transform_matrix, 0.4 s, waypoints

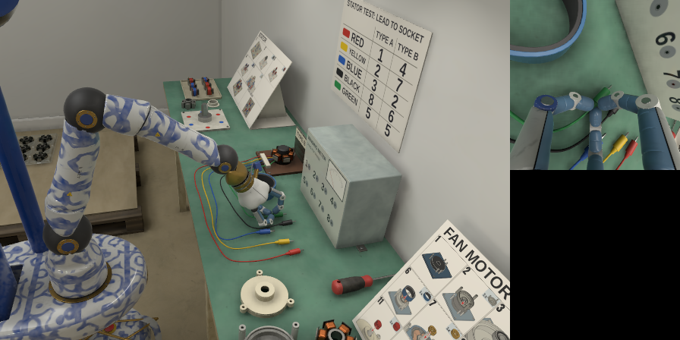R 594 -4 789, 57 0 -82, 42 -86 29, 6, tips 0 -11 132, 12 7 131, -8 6 133. Base. Camera 283 -843 1539, 24 80 -56, 96 -26 4
matrix: 0.706 0.422 0.569 0.594 0.511 -0.859 0.002 -0.004 0.490 0.290 -0.822 0.789; gripper: 0.006; thumb: 0.000 -0.011 0.132; index: 0.012 0.007 0.131; middle: -0.008 0.006 0.133
base: 0.000 0.000 0.000

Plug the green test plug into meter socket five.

matrix: 0.724 0.367 0.584 0.617 0.471 -0.882 -0.030 0.028 0.504 0.296 -0.811 0.830; gripper: 0.000; thumb: 0.000 -0.005 0.129; index: 0.006 0.004 0.128; middle: -0.002 0.001 0.128
